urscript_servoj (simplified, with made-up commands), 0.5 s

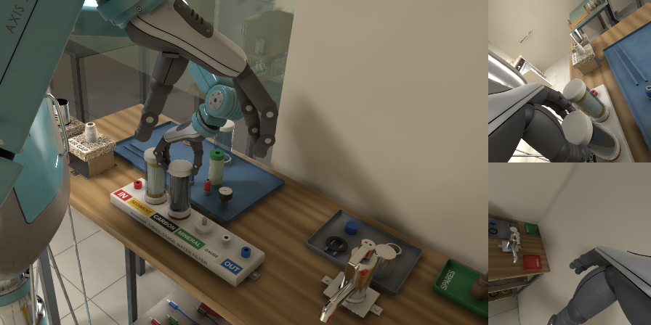R joints 98 55 -43 109 79 -115 45, 418 -303 544, 0 0 -100, 100 -1 0, 96, tips 15 -12 123, 21 106 124, 4 106 125. L joints 91 30 -111 91 113 -96 -139, 363 198 173, 0 0 -100, 96 -29 0, 54, tips 15 -11 124, 25 -81 126, 6 -81 126. Torso joints 447. Base. Camera 425 -706 771, 8 84 -53, 99 -3 10
right: servoj([1.7187, 0.9600, -0.7492, 1.9110, 1.3838, -2.0076, 0.7888])
right: rq_move(0)
right: set_thumb([0.015, -0.012, 0.123])
right: set_index([0.021, 0.106, 0.124])
right: set_middle([0.004, 0.106, 0.125])
left: servoj([1.5844, 0.5212, -1.9287, 1.5847, 1.9768, -1.6789, -2.4191])
left: rq_move(110)
left: set_thumb([0.015, -0.011, 0.124])
left: set_index([0.025, -0.081, 0.126])
left: set_middle([0.006, -0.081, 0.126])
set_torso([0.447])
set_base([0.000, 0.000, 0.0000])

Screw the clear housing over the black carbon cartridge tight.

right: servoj([1.7148, 0.9623, -0.7492, 1.9143, 1.3836, -2.0048, 0.7896])
left: servoj([1.5466, 0.8504, -1.8800, 1.7023, 2.1629, -1.1939, -1.6611])
left: rq_move(92)
left: set_thumb([0.015, -0.009, 0.124])
left: set_index([0.024, -0.085, 0.126])
left: set_middle([0.006, -0.085, 0.126])
set_torso([0.449])
